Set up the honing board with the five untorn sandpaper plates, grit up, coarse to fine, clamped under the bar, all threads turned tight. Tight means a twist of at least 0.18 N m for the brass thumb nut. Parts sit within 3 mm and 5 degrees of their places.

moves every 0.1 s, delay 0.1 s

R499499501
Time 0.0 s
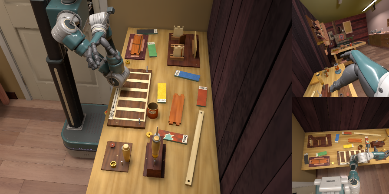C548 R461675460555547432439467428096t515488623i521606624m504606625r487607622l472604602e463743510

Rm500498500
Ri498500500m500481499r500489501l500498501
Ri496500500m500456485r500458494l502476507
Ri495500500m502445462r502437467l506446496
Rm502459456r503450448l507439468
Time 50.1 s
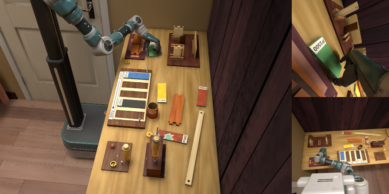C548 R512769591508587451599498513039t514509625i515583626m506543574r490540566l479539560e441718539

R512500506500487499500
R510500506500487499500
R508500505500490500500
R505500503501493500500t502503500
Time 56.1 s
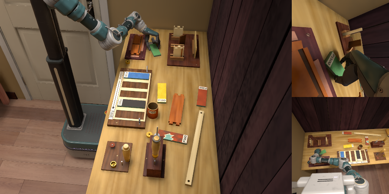C548 R513769607517587453595498530026t514518624i515574625m506543567r491540559l479540553e452711545

hold
Rm500500497l500501498
Rm500501498r499501499
hold
R499500500
R499497500m500501499r500501499l500501499
R499492500e508494496
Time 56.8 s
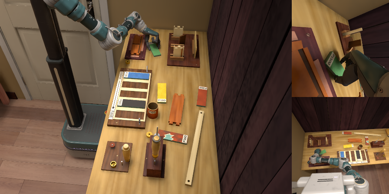C548 R513769607517587453595498530027t514518624i516575625m506544564r490541557l478541551e452711544

R499482501e514489494
R499473501e514488493
R499467501e510490493
R499466501e509492494
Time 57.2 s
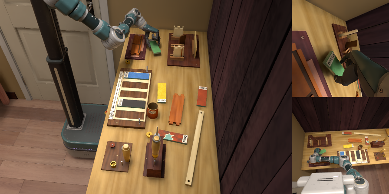C548 R512760607517587453595498530027t515518624i516575626m506545563r490542556l478542551e457707542

R499471501e508492496
R499477500e510490497
R499484500e511489497
R499489501e510490498
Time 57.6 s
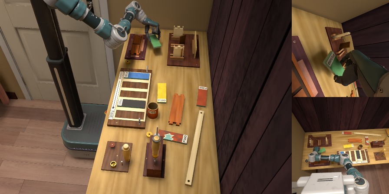C548 R512751607517587453595498531027t515518624i516575626m506545563r490542556l478542551e460704540

R499495501e505494499
hold
hold
hold
B501498500
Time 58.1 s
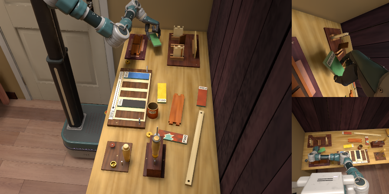C548 R512749607517587453595498530027t515518624i516575626m506545563r490542556l478542551e462702540

B502491500
B504481500
B507470500
B510461500
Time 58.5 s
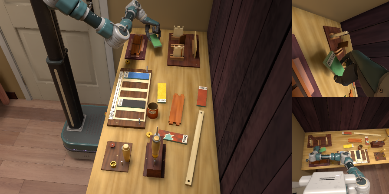C548 R513749603517586452595498531027t515518624i516575626m506545563r490542556l478542551e462702537

B512453500
Rt500521495r500501500 B513446500
B513442500
B514440500
